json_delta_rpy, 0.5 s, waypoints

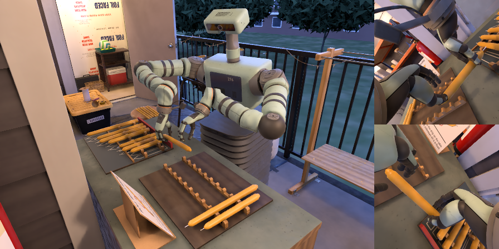R 481 -31 948, -39 -1 -92, 92 0 -39, 14, tips 13 26 104, 17 53 105, 4 53 105. L 467 69 974, 30 0 -95, -95 4 -30, 27, tips 13 -19 104, 18 -59 105, 3 -59 105. Base. Camera 1080 711 1468, -63 -64 -44, -70 71 -4

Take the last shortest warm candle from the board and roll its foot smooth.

{"right": {"position": {"x": 2.7, "y": -2.1, "z": 1.5}, "rotation": {"roll": -1.5, "pitch": -2.3, "yaw": 8.7}, "grip": 0.00, "thumb": {"thumb_x": 1.9, "thumb_y": 19.0, "thumb_z": -7.1}, "index": {"index_x": -0.3, "index_y": -11.6, "index_z": -4.2}, "middle": {"middle_x": -0.4, "middle_y": -6.6, "middle_z": -3.1}}, "left": {"position": {"x": -9.5, "y": 2.9, "z": 0.6}, "rotation": {"roll": 5.0, "pitch": 5.2, "yaw": -19.7}, "thumb": {"thumb_x": 0.2, "thumb_y": 0.3, "thumb_z": 0.0}, "index": {"index_x": -0.1, "index_y": 0.3, "index_z": 0.0}, "middle": {"middle_x": 0.1, "middle_y": 0.3, "middle_z": 0.0}}, "base": {"forward": 0.0, "left": 0.1, "turn_left": 0.0}}
